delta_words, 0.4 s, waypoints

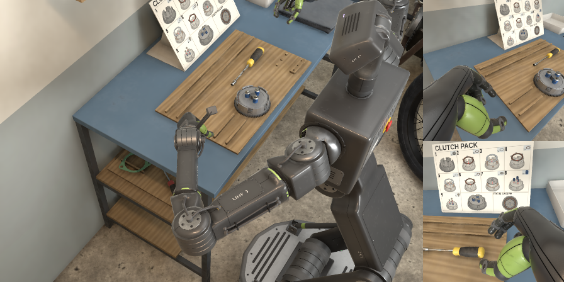R 289 1257 1625, -46 75 -48, -73 -1 69, 44, tips 15 17 124, 24 76 125, 7 76 126, -10 40 66, -21 39 60. L -5 1234 1046, 51 77 38, 61 0 -80, 23, tips 15 -20 124, 15 -73 125, 7 -44 74, -10 -41 66, -21 -39 60. Base. Camera 1434, 1 78 63, 100 -1 0

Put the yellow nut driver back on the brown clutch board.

R right 36 up 23 away 14 tipnear 1 cw 5 open 1t500500500i500500500m500500500r500500500l500500500 L right 0t500500500i500500500m500500500r500500500l500500500 B500500500
